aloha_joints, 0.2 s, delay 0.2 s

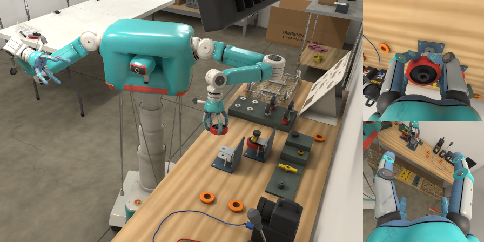R joints 11 54 30 118 -55 88 -108, 342 -319 349, 21 92 -33, 91 -31 -29, 126, tips 0 -73 123, 72 0 123, 0 72 123, -72 0 123. L joints 36 85 -34 137 -104 87 -90, 351 353 164, 22 5 -97, -85 -48 -22, 63, tips 0 20 123, 20 0 124, 0 -56 123, -56 0 123. Torso joints 457. Base. Camera 1575 377 1012, -82 -11 -56, -15 99 3
[0.633, 1.475, -0.591, 2.396, -1.817, 1.521, -1.571, 0.50, 0.000, 0.020, 0.123, 0.020, 0.000, 0.124, 0.000, -0.056, 0.123, -0.056, 0.000, 0.123, 0.199, 0.944, 0.515, 2.063, -0.964, 1.528, -1.893, 1.00, 0.000, -0.073, 0.123, 0.072, 0.000, 0.123, 0.000, 0.072, 0.123, -0.072, 0.000, 0.123, 0.457, 0.000, 0.000, 0.000]

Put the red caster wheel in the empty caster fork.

[0.634, 1.251, -0.763, 2.295, -1.858, 1.585, -1.606, 0.38, 0.000, 0.013, 0.120, 0.011, 0.000, 0.120, 0.000, -0.048, 0.123, -0.047, 0.000, 0.123, 0.199, 0.944, 0.516, 2.063, -0.963, 1.528, -1.894, 1.00, 0.000, -0.073, 0.123, 0.072, 0.000, 0.123, 0.000, 0.072, 0.123, -0.072, 0.000, 0.123, 0.457, 0.000, 0.000, 0.000]
